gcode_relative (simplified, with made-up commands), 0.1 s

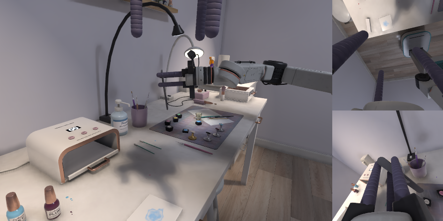R 754 112 234, 91 40 -12, 41 -86 30, 29. L 495 444 372, 0 0 -100, 0 -100 0, 116. Camera 349 713 349, 50 -80 -31, -84 -54 3

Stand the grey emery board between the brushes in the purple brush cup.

T1 G91 G1 X7.8 Y-4.5 Z2.4 A3.0 B-0.6 C-2.8 S0.3
